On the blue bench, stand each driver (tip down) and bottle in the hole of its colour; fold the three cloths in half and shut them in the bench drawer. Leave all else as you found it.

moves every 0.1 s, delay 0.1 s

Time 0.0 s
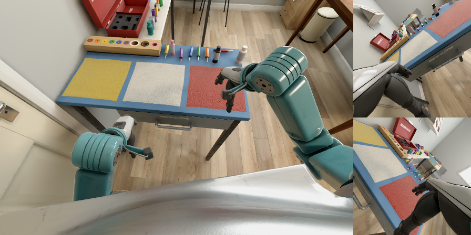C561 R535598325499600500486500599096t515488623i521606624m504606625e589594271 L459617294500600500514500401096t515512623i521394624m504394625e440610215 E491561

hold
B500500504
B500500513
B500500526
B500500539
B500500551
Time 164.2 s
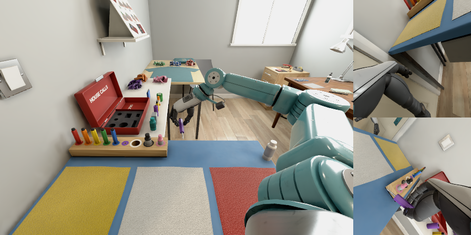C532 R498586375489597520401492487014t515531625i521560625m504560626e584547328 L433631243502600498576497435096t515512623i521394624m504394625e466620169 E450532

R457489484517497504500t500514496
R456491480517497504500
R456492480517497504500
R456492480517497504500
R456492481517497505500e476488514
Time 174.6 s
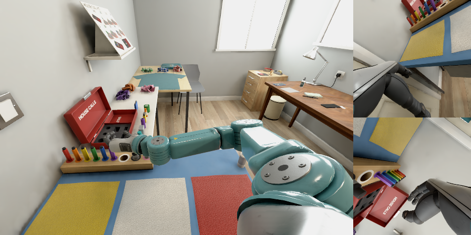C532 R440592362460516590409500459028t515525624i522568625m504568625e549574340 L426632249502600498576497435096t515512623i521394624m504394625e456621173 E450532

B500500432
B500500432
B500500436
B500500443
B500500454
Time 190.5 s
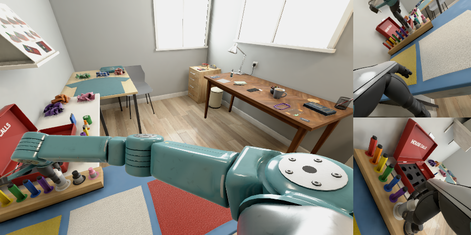C532 R387617332503600498431504573025t515524624i521564625m504564625e476569313 L426631249502600498576497435096t515512623i521394624m504394625e455621174 E450532

R500509500
R500509500
R500509500
R500507499
R500505499
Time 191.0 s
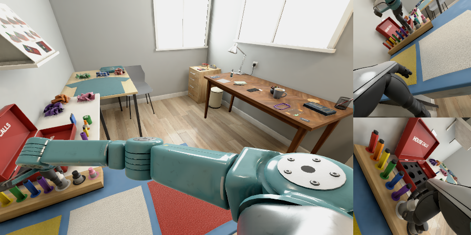C532 R387622332504600498431504573025t515524624i521564625m504564625e476570312 L426631249502600498576497435096t515512623i521394624m504394625e455621174 E450532

R500503500
R500503500
hold
hold
hold
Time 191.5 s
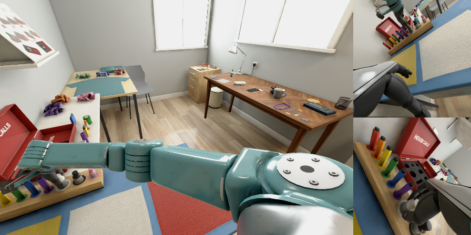C532 R387624332504600498431504573025t515524624i521564625m504564625e476571312 L426631249502600498576497435096t515512623i521394624m504394625e455621174 E450532

R500500500
R500501500
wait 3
R500500500t501508498i500496499m500497499
Rt500499500i500499500m500499500
Ri500501500m500501500
Rt500499500i500502500m500502500
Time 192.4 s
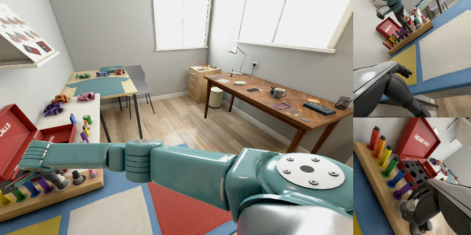C532 R387624332503600498431504573026t516523624i521565625m504564626e476571312 L426631249502600498576497435096t515512623i521394624m504394625e455621174 E450532

Rt500499500i500502500m500503500
Rt500498500i500503500m500503500
Rt500492500i500510500m500511500
Ri500510500m500511500
Rt500496500i500508500
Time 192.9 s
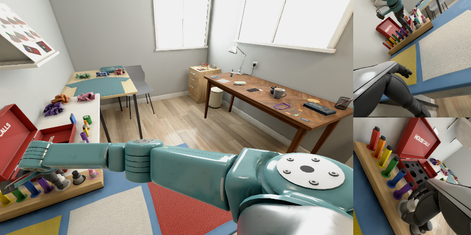C532 R387624332504600498431504573040t515518624i521572625m504572626e476571312 L426631249502600498576497435096t515512623i521394624m504394625e455621174 E450532

hold
hold
Ri500501500
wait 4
R500496500t500499500i500501500m500501499 L496498501t500497501i500502501m500501500e493500502
R500491500 L490496502t500493502i500505501m500503500e485499504
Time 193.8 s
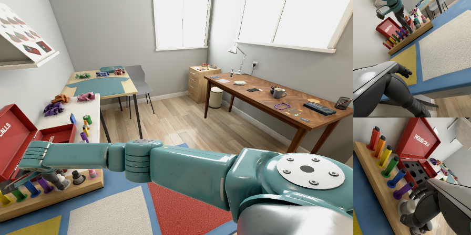C532 R387624332504600498431504573048t515515624i521578625m504578626e476571312 L426631249502600498576497435096t515512623i521394624m504394625e455621174 E450532

R500484500m500501500 L484493504t500499500i500501500m500501500e475498505
R500480500 L480491505t500493502i500504501m500504500e469497506
R500478500 L478490505t500499500i500502500m500502500e466495506
R501479500 L478490506501500501500t500497501i500504501m500501500e468494506
R504478498 L478490506t500490501i500507501m500502500e475495507
